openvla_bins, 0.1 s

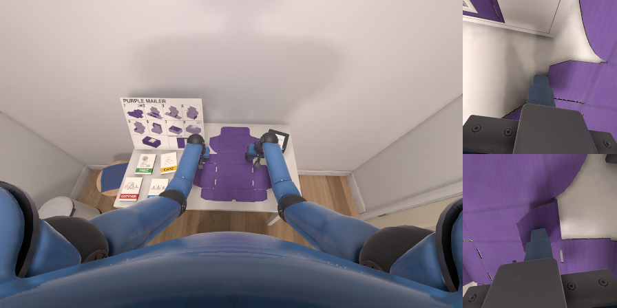R 104 19 974, -28 35 89, 96 16 24, 0. L -162 30 1006, 0 38 92, 100 2 -1, 0. Base. Camera 1699, 0 -50 -86

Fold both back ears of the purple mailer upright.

123 132 134 126 125 130 0 128 128 128 128 128 128 1 128 128 128
